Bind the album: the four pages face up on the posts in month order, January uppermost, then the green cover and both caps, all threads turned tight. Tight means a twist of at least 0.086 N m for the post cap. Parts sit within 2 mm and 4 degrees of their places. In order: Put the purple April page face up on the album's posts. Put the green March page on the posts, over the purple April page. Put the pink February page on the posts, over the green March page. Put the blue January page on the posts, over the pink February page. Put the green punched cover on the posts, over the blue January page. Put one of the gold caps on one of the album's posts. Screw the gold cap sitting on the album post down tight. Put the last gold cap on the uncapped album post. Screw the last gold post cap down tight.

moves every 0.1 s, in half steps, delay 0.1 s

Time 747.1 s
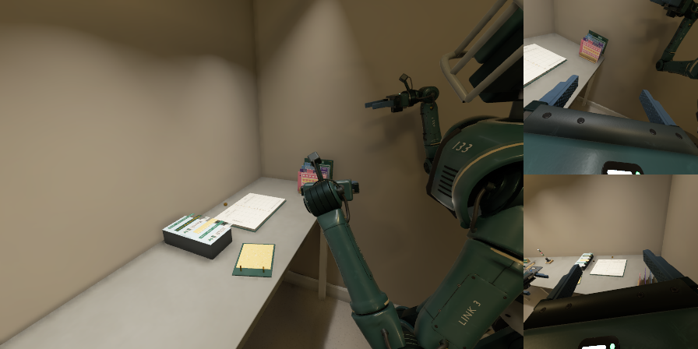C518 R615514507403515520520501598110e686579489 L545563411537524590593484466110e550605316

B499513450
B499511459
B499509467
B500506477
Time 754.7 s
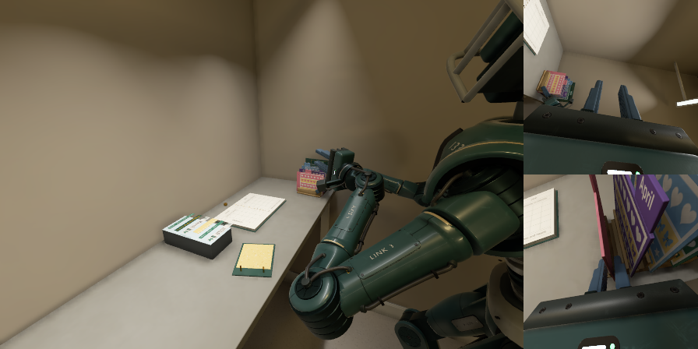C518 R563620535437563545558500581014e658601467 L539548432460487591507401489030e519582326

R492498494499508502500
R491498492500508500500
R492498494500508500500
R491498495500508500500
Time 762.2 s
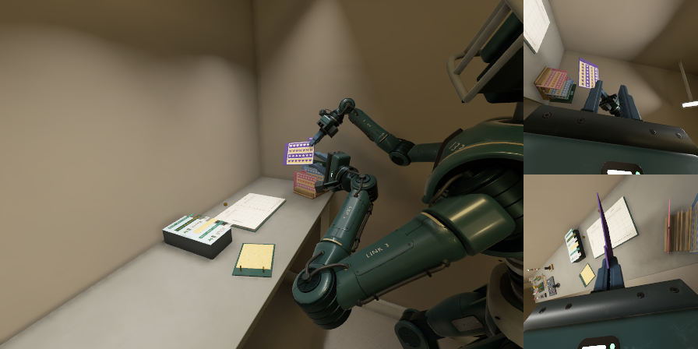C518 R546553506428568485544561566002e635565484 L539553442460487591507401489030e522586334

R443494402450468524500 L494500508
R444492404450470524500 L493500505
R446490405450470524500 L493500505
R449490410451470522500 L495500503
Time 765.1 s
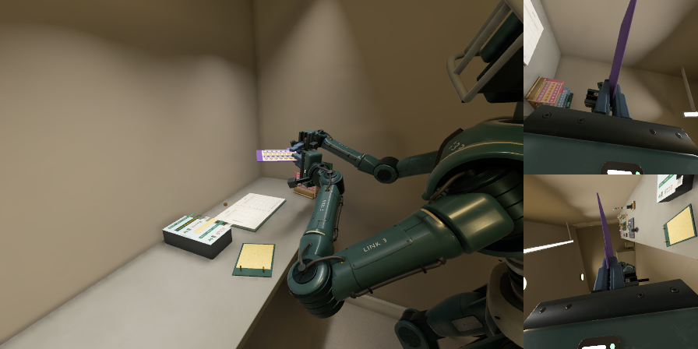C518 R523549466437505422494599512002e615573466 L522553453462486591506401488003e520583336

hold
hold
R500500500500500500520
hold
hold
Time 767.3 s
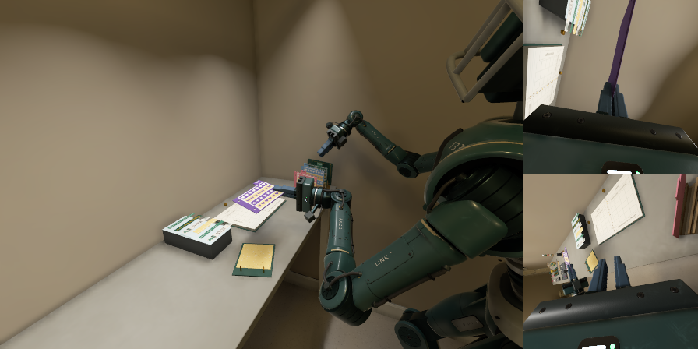C518 R562565510429570490546557568014e653575486 L501580435404497528498402480002e541604351

R575528582550530476500 L456566462504442485500
R572526576549530478500 L465560467504448485500
R561528570544526481500 L473560473504458488500
R545538559533520485500 L479566481502472491500
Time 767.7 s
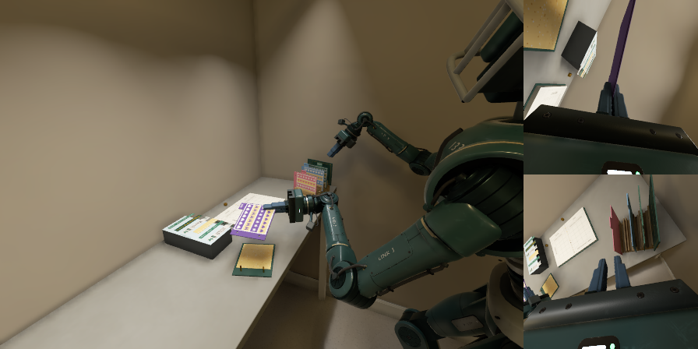C518 R578571527444577532569521569014e666574487 L493594428401507488497403474002e548604362

R522548546522514489500 L488564490501484496500
R502558535512508494500 L494556495e508502506
R491554524505502497500 L500540500501498498500e503502500
R489538514 L500522500
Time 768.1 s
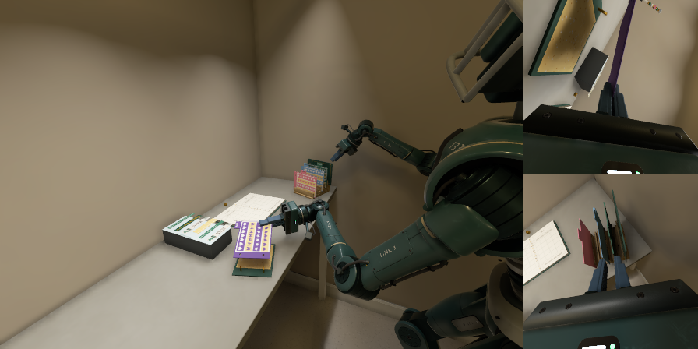C518 R582582537453575547576507565014e669577486 L491606425403509477497404473002e550605363

R492520507 L500508500
R499508502 L500502500
R500502500
hold
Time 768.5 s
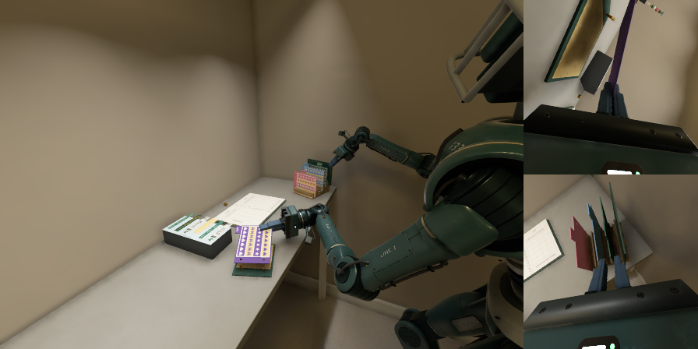C518 R581586538453575547576506565014e668578485 L491608425403510477497404473002e550605363

hold
hold
R491512508 L501512496499502502500
R482526516500500503500 L502524491497504503500
R478532521 L499526492
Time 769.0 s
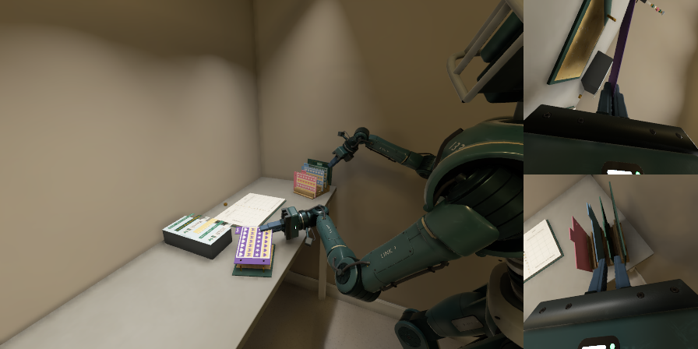C518 R579589540453574547576507565014e667579485 L491611425403508478498403474002e551606362

R479532519500500500500 L501518496
R482528519 L501512498
R483524515500500500486 L500510500503500500500
R491514508 L498504499507500498500
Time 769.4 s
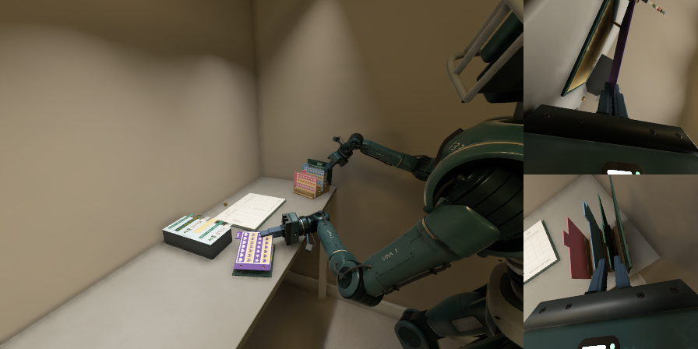C518 R575595544453574547576507565012e663580484 L491614424403508479498404473002e551606361

R497506503 L500500497508500499500
hold
hold
hold
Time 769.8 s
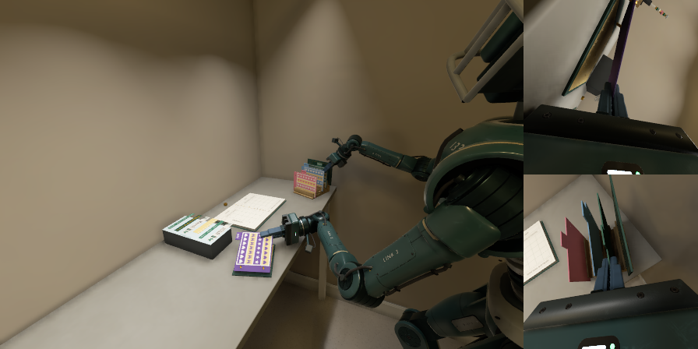C518 R574595544453574547576507565002e663580484 L491614424403509479497405470002e551607361

R502480501 L500500500500500500540
R502458501 L500500500500500500540
R503434503 L500500500500500500540
R505422504 L500500500500500500540
R505408507 L500500500500500500540
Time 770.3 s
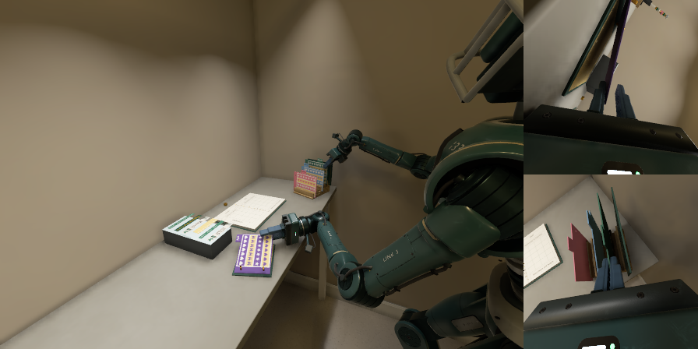C518 R575585545453574547576507565002e661575487 L491614424403509479497405470028e551607361

R506402505 L503498503500500500540
R505398504e473454514 L516498513
R501400498499500502500e470454512 L528500523
R486416479489494504500e465458508 L536500532
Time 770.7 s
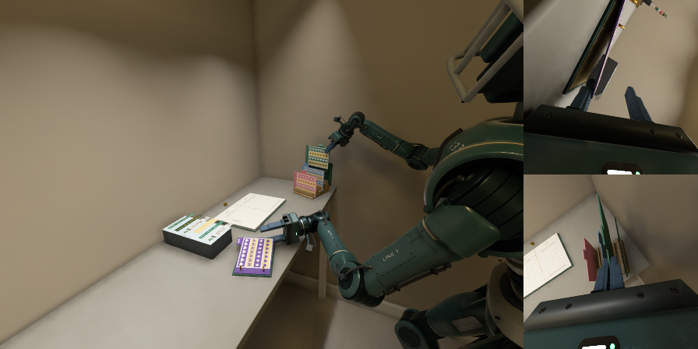C518 R576565545452574547576507565002e656565490 L493614425403509479497405470064e553607363

R470438458480488509500 L535492530500500500462
R452466433469480516500 L534464522
R441490417461476520500 L530434514500502500500e510498510
R435500406456474519500 L531418510499514504500e508506493
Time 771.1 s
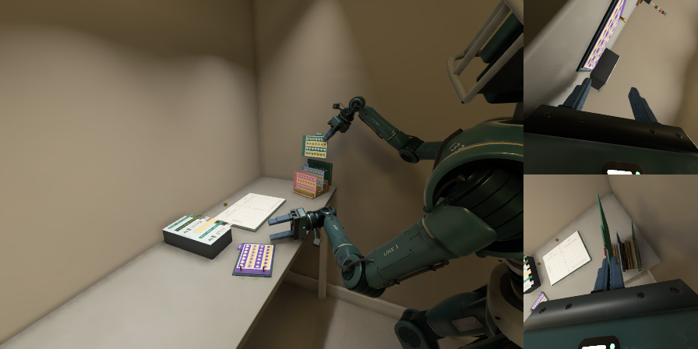C518 R569553534442576528567526570002e648561489 L500609431403509479497405470059e556606368

R435502406456474519500 L534416509497526507500
R436500404458474520500 L538420510496540512500
R437498406458474520500e452524477 L544426512493552515500
R437496406456474519500 L550430515492560519500
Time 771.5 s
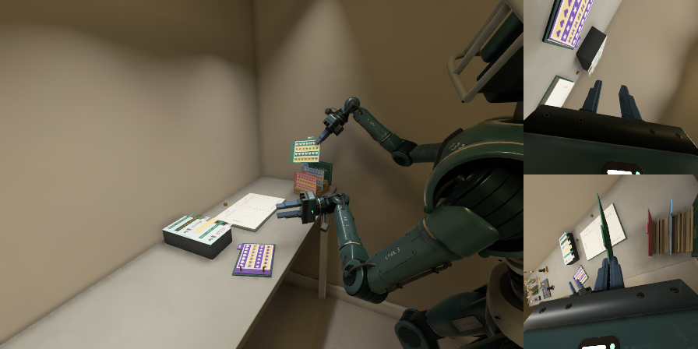C518 R555553514429570491547556568002e639565485 L508592433400504502496404473030e553608358

R439496407456474519500 L553430514492560519500
R441494408458474520500 L556428514493560518500
R441494408458474520500 L558428514492562517500e445476438
R442492409458474520500 L558430514493562518500e437464441
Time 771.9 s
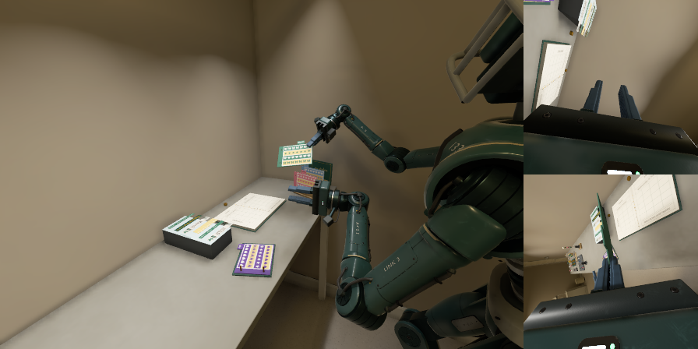C518 R540552492426548453521584551002e628570479 L521574437414492551498402482030e543606344

R444490411458474520500 L560430512493562518500
R445492412458476520500 L564430510493560518500
R450490419462478518500e449514451 L558436508493556515500
R459492433467480515500 L540448514494546513500
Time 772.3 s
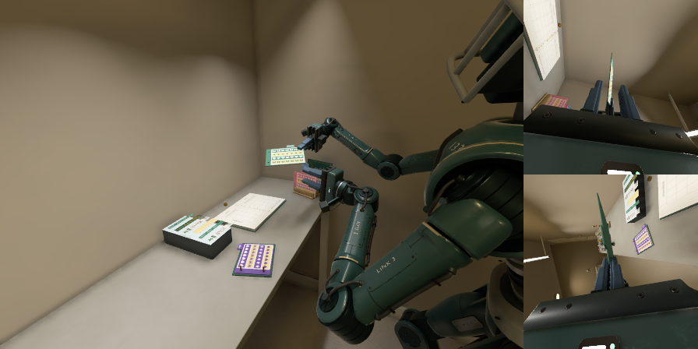C518 R530551475431523431503596528002e618573469 L533562439441488580502401486030e530596334

R469494449476484511500 L519458518497536510500
R480498471484492507500 L499474520498520506500
R490498484492496504500 L486488517
R495500493 L486496511500502500500
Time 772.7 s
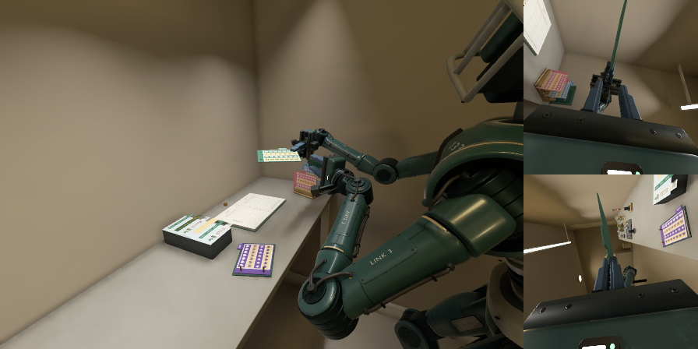C518 R524549466437505423494599512002e613574464 L536554443461487591506401488030e523589332

L493500505
hold
hold
L483500515
